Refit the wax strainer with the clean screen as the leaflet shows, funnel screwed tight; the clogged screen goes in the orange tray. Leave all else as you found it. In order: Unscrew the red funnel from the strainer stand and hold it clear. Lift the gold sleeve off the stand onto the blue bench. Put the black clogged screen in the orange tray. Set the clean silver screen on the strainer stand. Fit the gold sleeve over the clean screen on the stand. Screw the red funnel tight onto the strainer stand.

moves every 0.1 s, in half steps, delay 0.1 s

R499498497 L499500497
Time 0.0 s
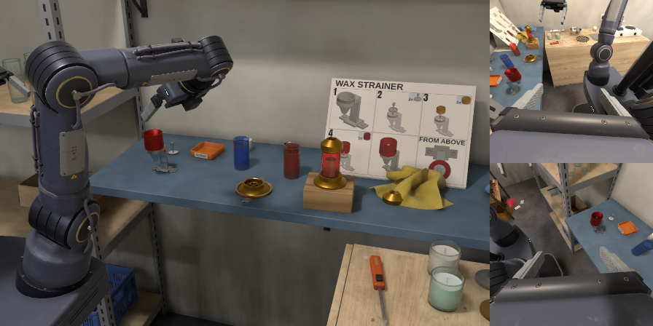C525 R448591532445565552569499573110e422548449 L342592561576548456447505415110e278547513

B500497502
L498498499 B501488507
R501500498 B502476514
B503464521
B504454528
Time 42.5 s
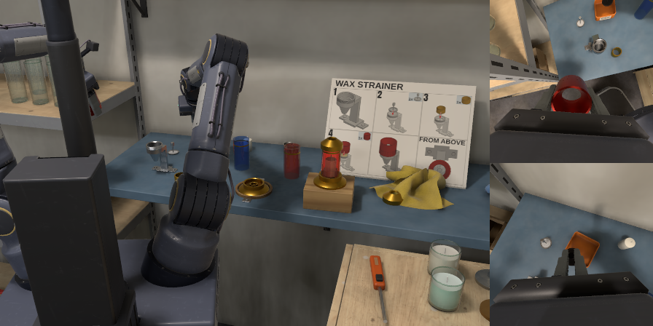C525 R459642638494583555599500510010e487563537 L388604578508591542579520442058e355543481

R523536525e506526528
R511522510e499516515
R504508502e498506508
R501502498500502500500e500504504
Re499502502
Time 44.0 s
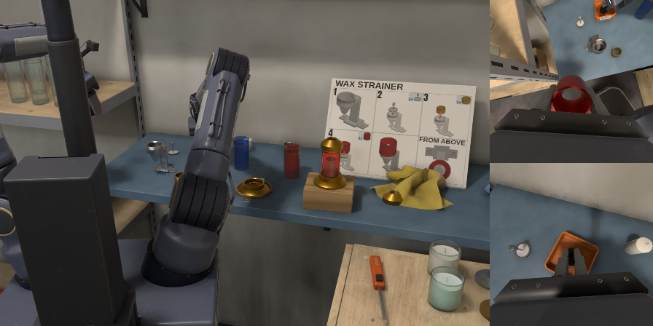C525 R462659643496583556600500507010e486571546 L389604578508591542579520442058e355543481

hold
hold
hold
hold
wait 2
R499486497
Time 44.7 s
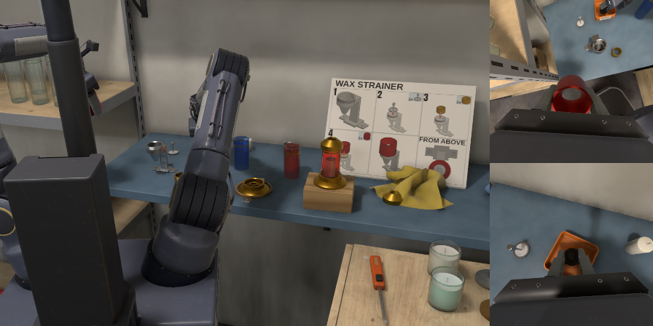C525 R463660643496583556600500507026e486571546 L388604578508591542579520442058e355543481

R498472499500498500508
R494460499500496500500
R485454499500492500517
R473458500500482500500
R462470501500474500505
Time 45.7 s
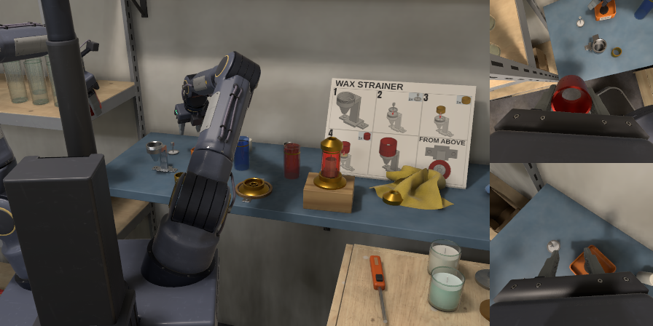C525 R444647644474583550588499547048e493576548 L389604578508591542579520442058e355543481

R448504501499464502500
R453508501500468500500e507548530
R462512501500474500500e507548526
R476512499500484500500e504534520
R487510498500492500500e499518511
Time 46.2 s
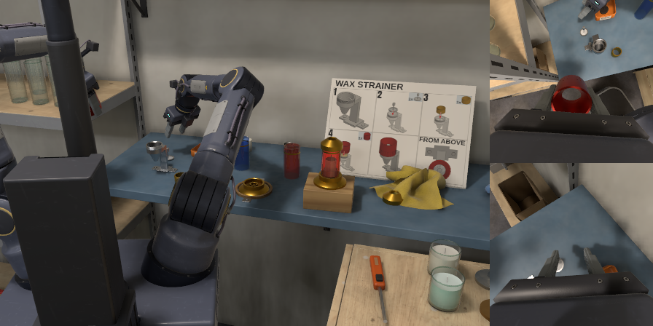C525 R434650645462583541573500568048e494586554 L389604578508591542579520442058e355543481

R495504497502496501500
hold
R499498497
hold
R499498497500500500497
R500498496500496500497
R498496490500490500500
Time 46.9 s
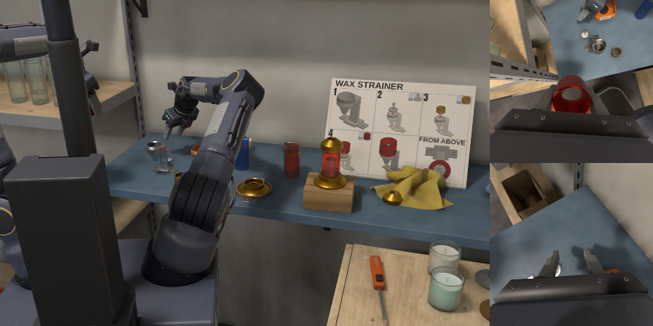C525 R432651645461583540571500570048e494588555 L388604578508591542579520442058e355543481

R496496485498482499500
R495494479498474499500
R495494475501470498500
R494494472501466498500
R494496472498466499500
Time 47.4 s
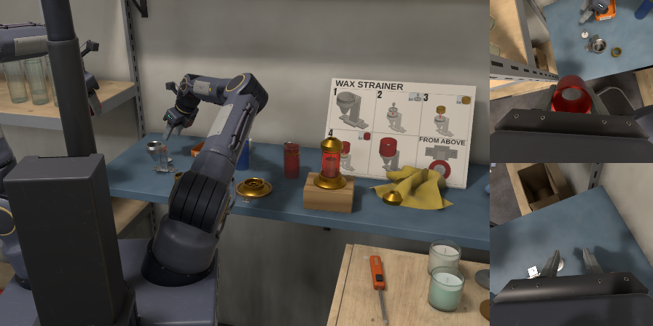C525 R432650641455583532557499582045e497590555 L388604578508591542579519442058e355543481

R494500472498466499500
R495504470499464497500
R495504470499466497500e503532513
R495504475498470499500
R497506479498472499500
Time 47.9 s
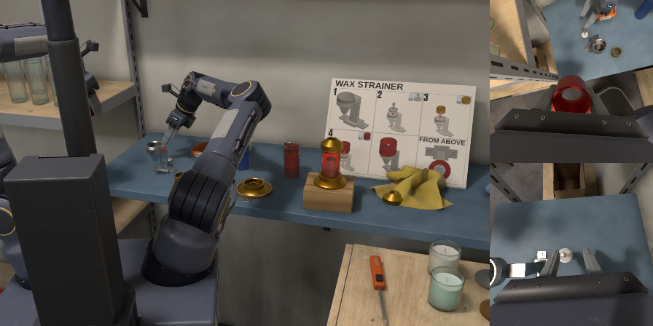C525 R430651633448584513524500597045e499598558 L389604578508591542579520442058e355543481

R497504483500478500500
R497502487500488500500
hold
hold
hold
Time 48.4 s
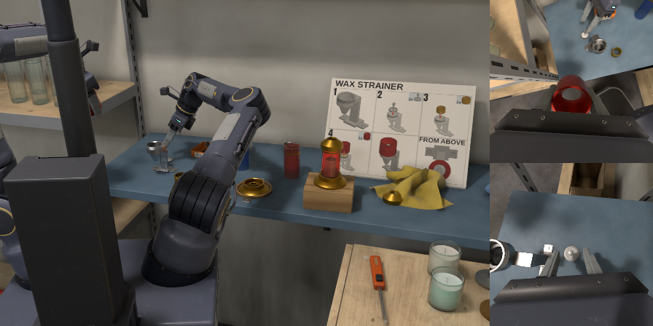C525 R429652630447585506510500599045e499600558 L389604578508591542579520442058e355543481

hold
R497508496500500500483
R493520496500500500482
R490532497
R488536496
R493528496
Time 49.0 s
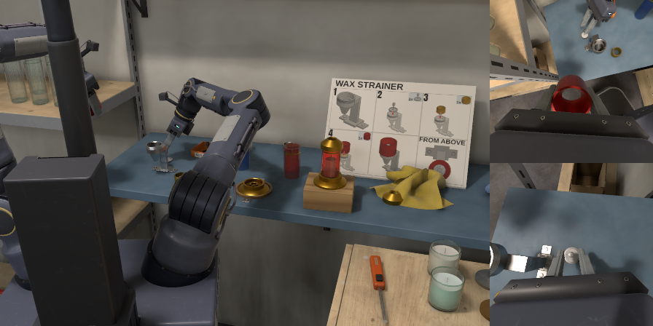C525 R427658630447585505510500599027e499603560 L389604578508591542579520442058e355543481

R497516496
hold
R501500498
R501498498501500498473
R499498497
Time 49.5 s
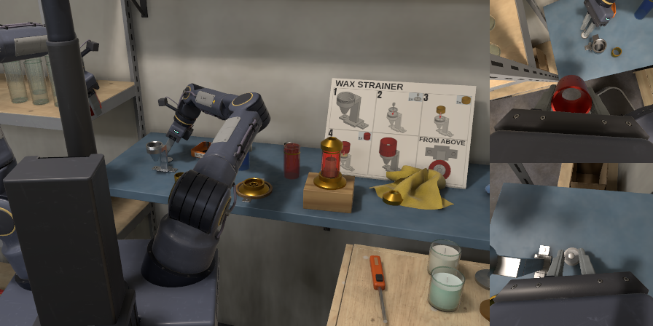C525 R427661630447585506510500599027e499604560 L389604578508591542579520442058e355543481

hold
hold
hold
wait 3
R501490498
R501478498
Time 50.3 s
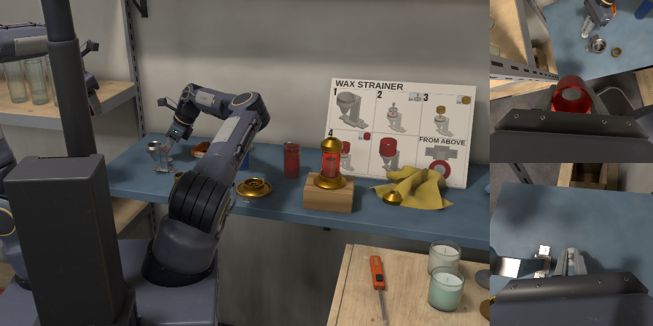C525 R427660630448585506510500599011e499603560 L389604578508591542579520442058e355543481

R499460497
R498446495500504500500
R499434493500512500500
R498424490499518502500
R498428486499526502500
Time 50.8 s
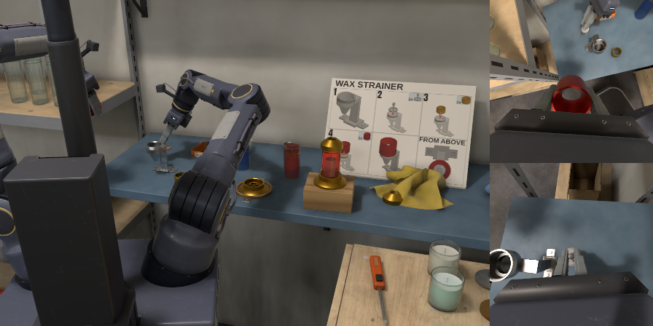C525 R427645629448585510518500598011e499595556 L389604578508591542579520442058e355543481

R498434481500532500500
R498444477501534498500
R497452474500532500500
R498462472500534500500e503442459
R499468470500534500500
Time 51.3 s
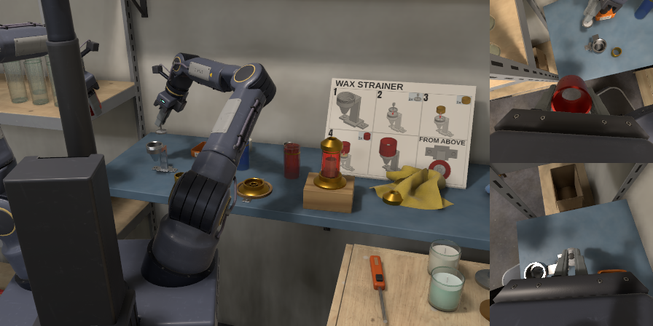C525 R426631623454585525548500588011e502579546 L389604578508591542579520442058e355543481

R498470468502534501500
R498476468500534500500
R497482465500534500500
R497488465500534500500
R498490463500534500500
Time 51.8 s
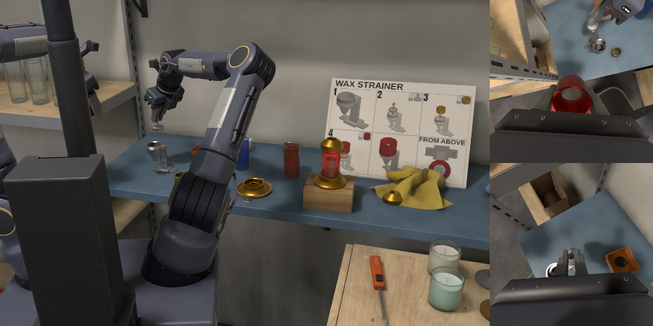C525 R426626614464585539574500567011e499565534 L388604578508591542579520442058e355543481

R498494463500534500500
R498496463500534500500
R498498463500532500500
R499508466500526500500
R499518470498520499500
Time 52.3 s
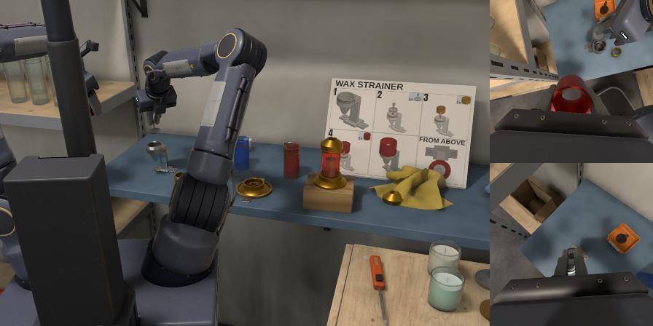C525 R425626605477585548591500542011e494556525 L388604578508591542579520442058e356543481

R498524477498512499500
R499526484500506500500
R500522491
R500512496
hold
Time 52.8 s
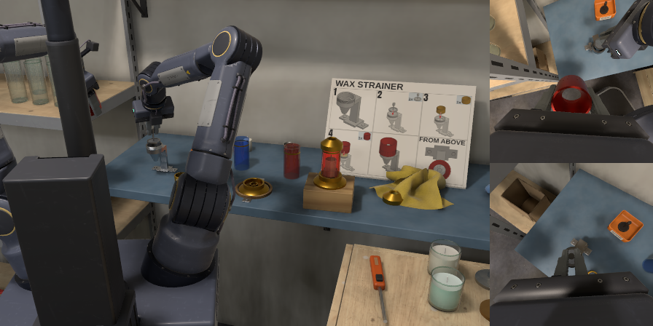C525 R425632601481585549593500536011e492556524 L388604578508591542579520442058e356543481

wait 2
R501500498
R499506497
R499508497
R501508498
R501508498
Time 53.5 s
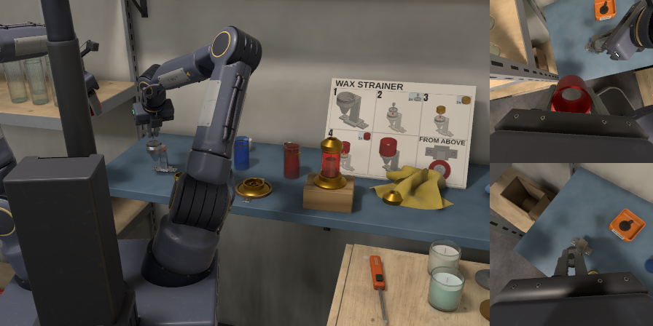C525 R425633601480585549593500537011e492556525 L388604578508591542579519442058e355543481

R499508497
R499508497
R499508497
R501510498
R501508498
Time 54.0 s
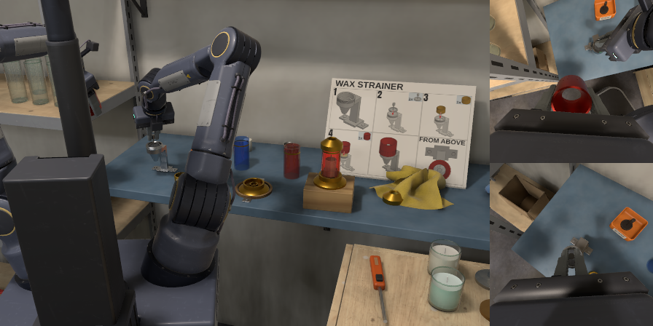C525 R425636601481585549593500537011e492556526 L388604578508591542579520442058e355543481

R501506498
hold
hold
R501498498
hold
hold
hold
R499498497500500500515
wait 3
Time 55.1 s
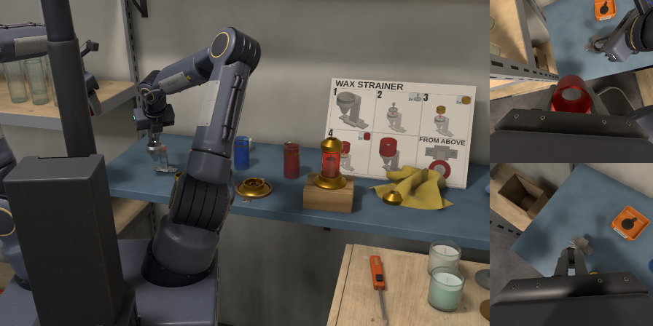C525 R425637601481585549593500537011e491556526 L388604578508591542579520442058e355543481

hold
hold
hold
hold
R501490498
R502480496500500500521
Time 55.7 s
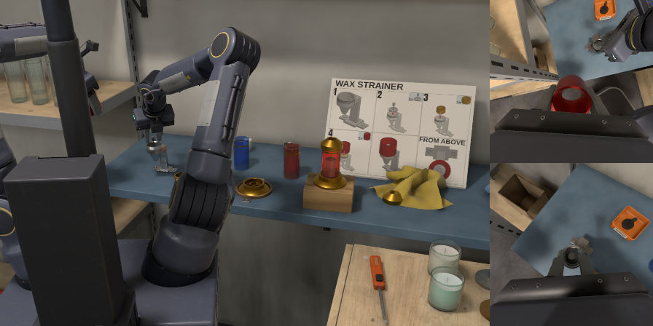C525 R425637601480585549593500537026e492556526 L388604578508591542579519442058e355543481

R505474489500502500500
R508476479498502499540
R514490462496504498500
R523510449495508497500
R538532447495510497500
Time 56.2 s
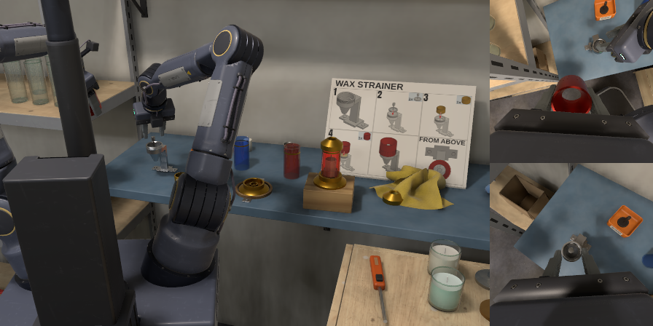C525 R427633596483586548594500534053e494553519 L388604578508591542579519442058e355543481

R547550454492508498500
R555560471492508498500
R558560491495508497500
R551558501495506497500
R538548505496504498500
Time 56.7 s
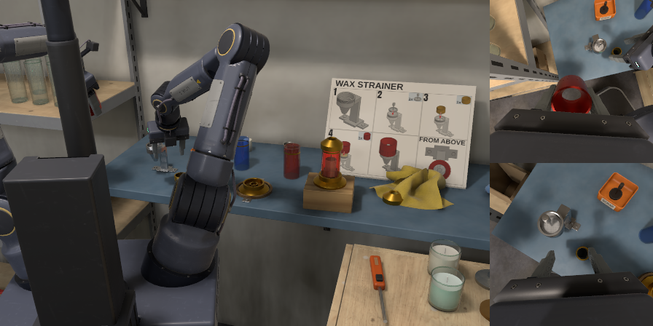C525 R441647588488589544596500526066e497554518 L388604578508591542579520442058e356543481

R523536503
R510524498498502499500
hold
R498500499500500500500
hold
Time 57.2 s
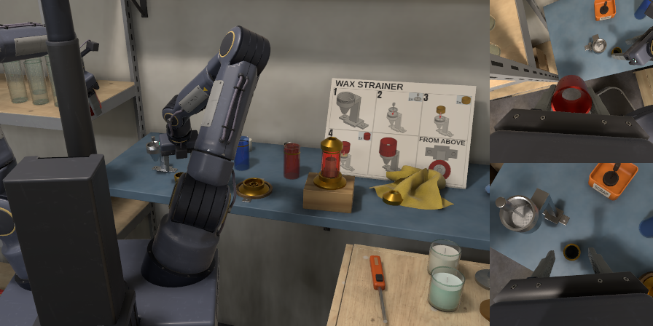C525 R445655589489590542597500525066e497555521 L388604578508591542579520442058e356543481

hold
R499510502500500500491
R500520504
R499530506
R498534508
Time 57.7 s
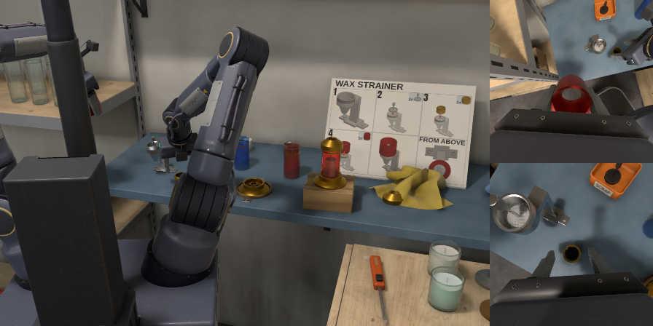C525 R445659590489590542597500525057e496556524 L388604578508591542579520442058e356543481

R498526504
R500514500
R499506497
hold
hold
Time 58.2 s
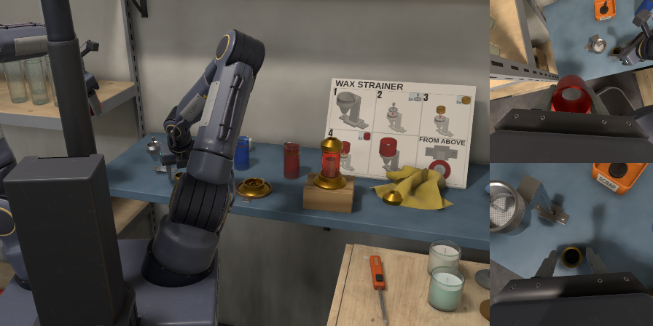C525 R445663591489590542597500525057e494558527 L388604578508591542579520442058e355543481

R501500498500500500460
R501498498500500500460
R501498498500500500460
R501498498502500501460
R501498498502500501490
R501500498500500500490
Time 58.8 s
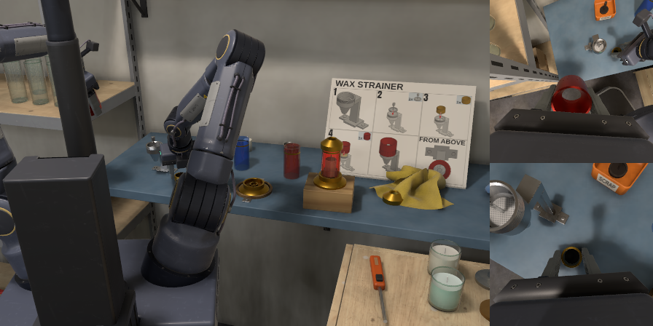C525 R445663591489590543597500525040e494558527 L388604578508591542579520442058e356543481

R499500497500500500490
hold
hold
hold
hold
R501490498
